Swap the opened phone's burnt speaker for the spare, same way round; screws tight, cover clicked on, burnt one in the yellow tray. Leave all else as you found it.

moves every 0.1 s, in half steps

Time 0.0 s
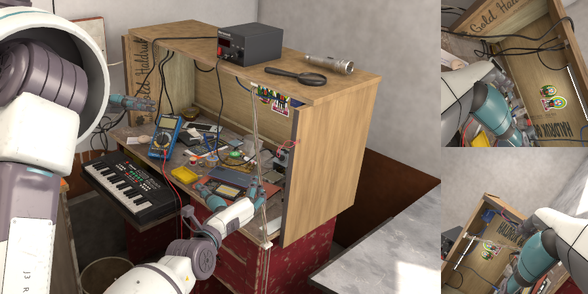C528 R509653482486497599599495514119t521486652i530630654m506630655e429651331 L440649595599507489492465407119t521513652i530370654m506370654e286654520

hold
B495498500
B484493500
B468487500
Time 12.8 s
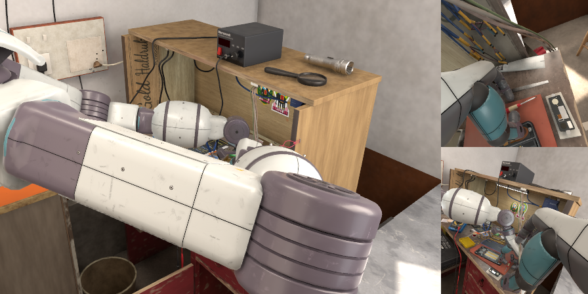C528 R514645484483585550534458584050t522510653i522606654m508555593e520568329 L533708538489599502411489544012t524465633i526419636m508446593e406634548

Lt500497500i501504499
Lt500496500i501505500
Li501505500
Lt500498500i499500500
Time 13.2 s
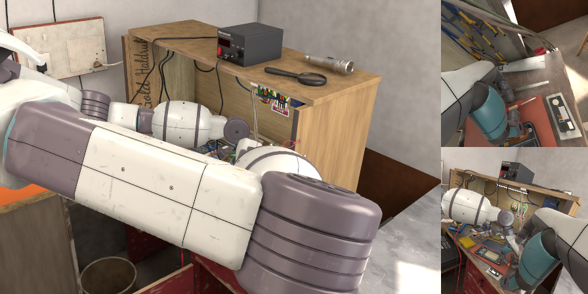C528 R514645484483585550534458584050t522510653i522606654m508555593e520568329 L533708538489599502411489544007t524461633i526422636m508446593e406634548

Lt500498500i500499499
Lt500498500
Lt500497500
Lt500497500
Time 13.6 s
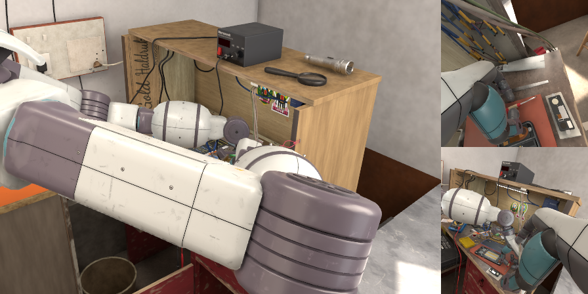C528 R514645484483585550534458584050t522510653i522606654m508555593e520568329 L532708538489599502411489544005t524459633i526420635m508446593e406634548

Lt500497500
hold
Lt500498500
Lt500498500
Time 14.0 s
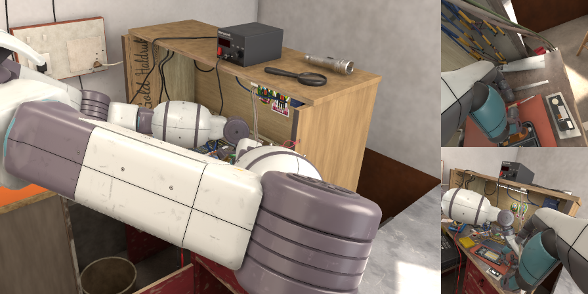C528 R514645484483585550534458584050t522510653i522606654m508555593e520568329 L533708538489599502411489544003t524456633i526420635m508446593e406634548

Lt500498500
Lt500498500
Lt500498500
Lt500498500
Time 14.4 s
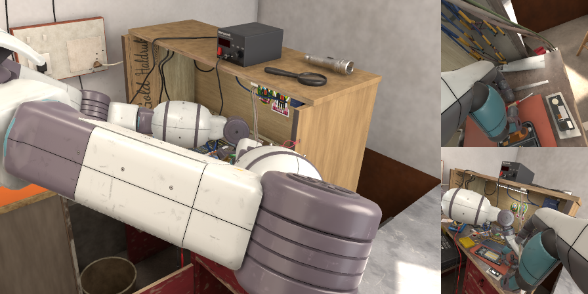C528 R514645484483585550534458584050t522510653i522606654m508555593e520568329 L533708538489599502411489544001t524454633i526420635m508446593e406634548

Lt500498500
Lt500497500
hold
Lt500498500
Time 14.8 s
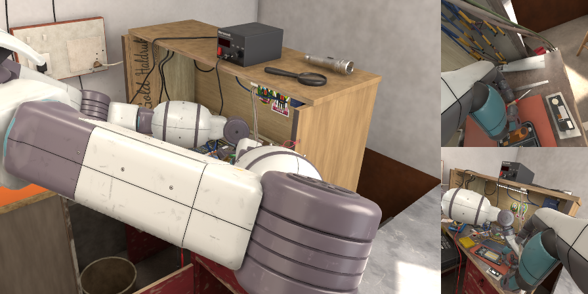C528 R514645484483585550534458584050t522510653i522606654m508555593e520568329 L533708538489599502411489544000t524451633i526420635m508446593e406634548

Lt500497500
Lt500501500
Lt500500499i500502500m500500499
Lt500498498i500505499m500500496
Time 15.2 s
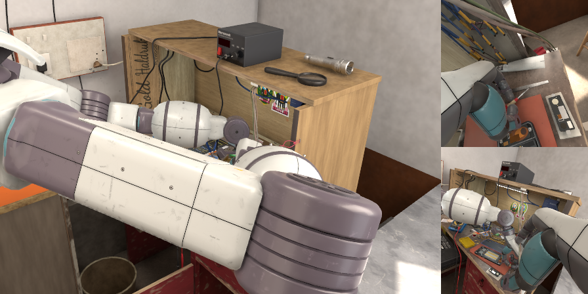C528 R514645484483585550534458584050t522510653i522606654m508555593e520568329 L533708538489599502411489544000t524451633i526421635m508446592e406634548

Lt501496497i501506498
Lm500500496
Lt500498499m500500496
Lm500500496
